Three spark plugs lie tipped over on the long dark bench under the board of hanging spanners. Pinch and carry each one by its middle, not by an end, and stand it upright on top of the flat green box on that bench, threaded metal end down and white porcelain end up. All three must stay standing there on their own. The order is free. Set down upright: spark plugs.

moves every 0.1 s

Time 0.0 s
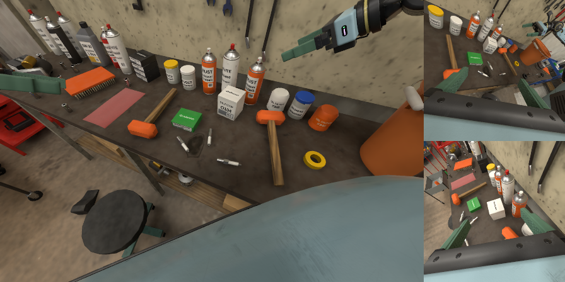C553 R554545359437562547562502579110e632511272 L427544316577547543561463430110e377566235

hold
R500497500 L500497500
R500491500e500491500 L500491500e500491500
R500483500e500482500 L500483500e500482500
R500476500e500478500 L500476500e500477501
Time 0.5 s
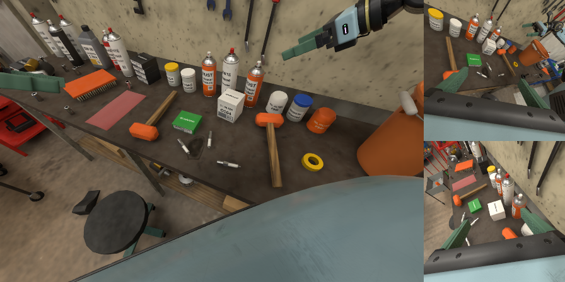C553 R554545359437562547562502579110e632512272 L427544316577547543561463430110e377567235

R500475500e500479500 L500475500e500477502
R500478500e500480500 L500477500e500479501
R500480500e500480500 L500480500e500480500
R500482500e500480500 L500483500e500481499
R500489500e500482500 L500489500e500485497
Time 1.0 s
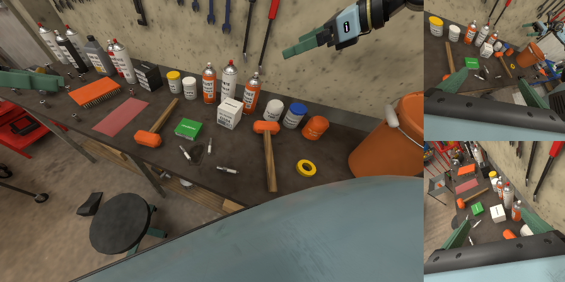C553 R554544359437562547562502579110e632512272 L427544316577547543561463430110e377566235

hold
R500500500
hold
hold
hold
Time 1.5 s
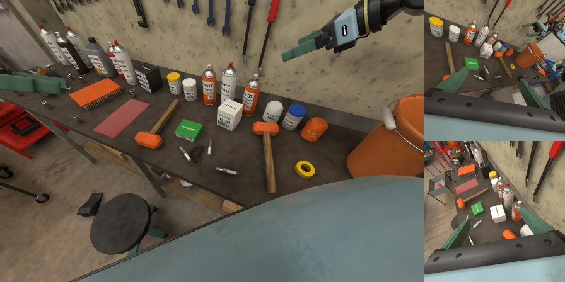C553 R554545359437562547562502579110e632511272 L427544316577547543561463430110e377566235

R498504499501499501460
R496509498502499503460
R492517495503498506460
R490525493504496507460
R487530492504495508472
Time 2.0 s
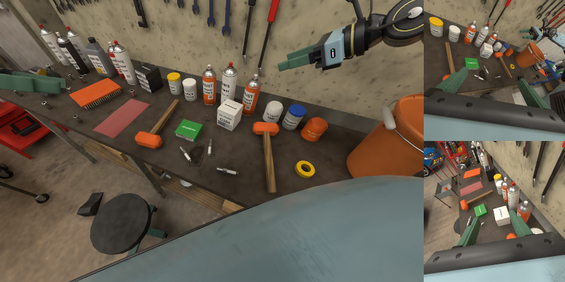C553 R551554357430553547557503582057e633514271 L427544316577547543561463430110e377566235

R486533492505495508500
R485534490505495508500
R485535488505495508500
R484536486505494506500
R484536486505493504500
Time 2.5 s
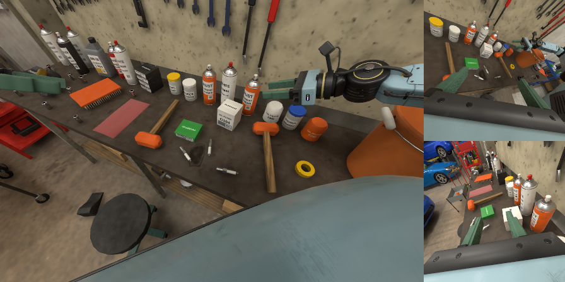C553 R542573351419539543548503588051e634526274 L427544316577547543561463430110e377566235

R483538483504491502500
R483541480503491499500
R481543476502491495500
R480544473500492493500
R481539472498494492500
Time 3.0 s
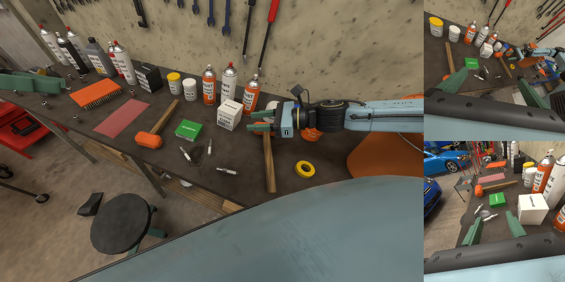C553 R531596339415542531534498594051e631535282 L427544316577547543561463430110e377566235

R483533472498496492500
R483529472497497493500
R485524475497497494500e490502518 Le500500500
R487520479498497494500e490499519
R488521478498498494500e488500520
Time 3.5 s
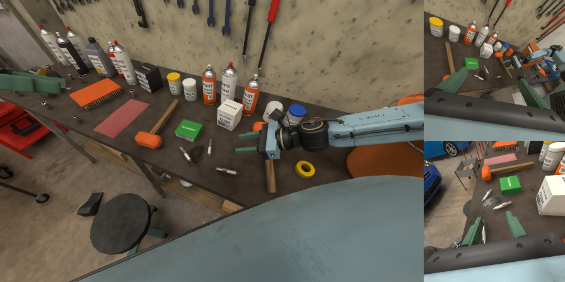C553 R523610325419553525528498596051e627538291 L427544316577547543561463430110e377566235

R488523476498498494500e488504519
R487527475497498494500e484511521
R486531475497498494500e482517521
R490526483498498495500e486515515
R496517492498499497500
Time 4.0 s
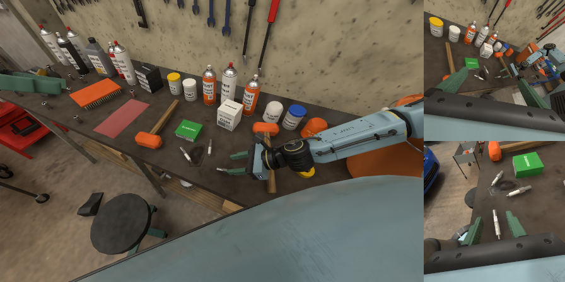C553 R517623314424562520525499597051e619544301 L427545316577547543561463430110e377566235

R500509498
R501503500500500499500
hold
hold
hold
